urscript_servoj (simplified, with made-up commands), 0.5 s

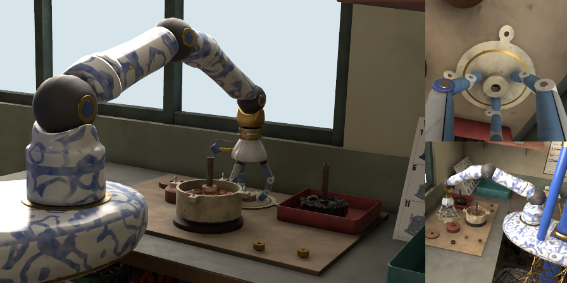R joints -22 64 -11 60 12 56 0, 643 172 31, 0 0 -100, 98 17 0, 58, tips 0 -37 146, 32 18 147, -32 18 146. Torso joints 558. Base. Camera -407 -1039 473, 60 78 -19, 80 -60 3
servoj([-0.3781, 1.1246, -0.1892, 1.0466, 0.2083, 0.9856, 0.0054])
rq_move(151)
set_thumb([0.000, -0.037, 0.146])
set_index([0.032, 0.018, 0.147])
set_middle([-0.032, 0.018, 0.146])
set_torso([0.558])
set_base([0.000, 0.000, 0.0000])

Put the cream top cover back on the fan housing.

servoj([-0.3821, 1.1306, -0.1922, 1.0385, 0.2020, 0.9908, 0.0043])
rq_move(174)
set_thumb([0.000, -0.031, 0.146])
set_index([0.026, 0.015, 0.147])
set_middle([-0.026, 0.015, 0.146])
set_base([0.000, 0.000, -0.0002])
